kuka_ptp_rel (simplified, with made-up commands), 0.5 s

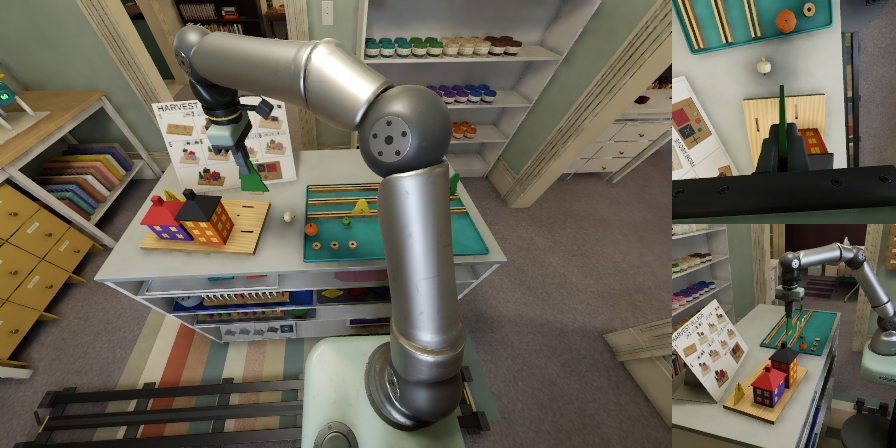R joints -10 30 48 72 -22 88 149, 460 352 250, 0 0 -100, -100 7 0, 6. Torso joints 484. Base. Head -2 51. Camera 8 148 590, 62 -2 -78, -3 -100 0

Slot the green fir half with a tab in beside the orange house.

PTP_REL {A1 -12.11, A2 5.42, A3 -2.54, A4 -11.31, A5 -2.46, A6 5.42, A7 6.49}
GRIP(0.4)
